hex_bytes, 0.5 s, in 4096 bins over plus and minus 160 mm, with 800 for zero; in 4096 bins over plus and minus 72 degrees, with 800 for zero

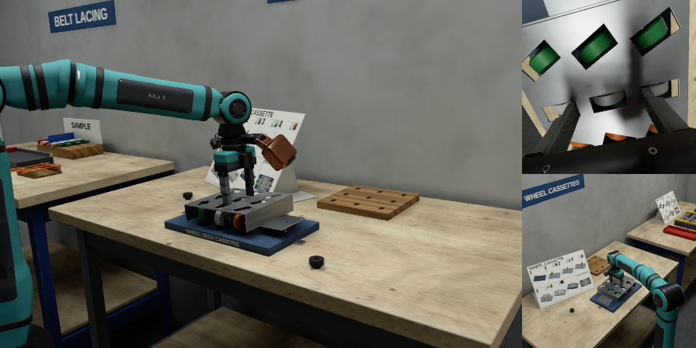R -71 331 1181, 4 100 -3, 62 0 79, 80. Camera 420, -1 23 97, 100 4 0

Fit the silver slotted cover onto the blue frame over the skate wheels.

7FB7FD8228008008005DF
